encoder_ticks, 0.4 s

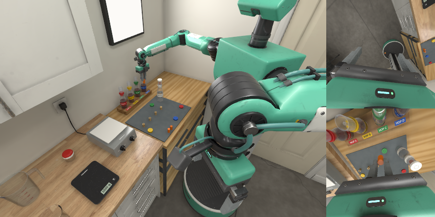R joints 58 84 -69 94 -94 79 -113, 489 -602 279, -1 0 -100, -84 -54 0, 18. L joints -24 127 29 95 123 -87 21, 541 449 589, 0 0 -100, 0 -100 0, 110. Torso joints 887. Base. Camera 689 583 932, -23 -74 -64, -95 30 -1
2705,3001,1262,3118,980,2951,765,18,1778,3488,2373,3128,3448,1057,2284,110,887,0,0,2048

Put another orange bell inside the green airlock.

2798,2953,1250,2918,987,3020,610,0,1779,3490,2374,3126,3449,1054,2283,110,885,0,0,2048
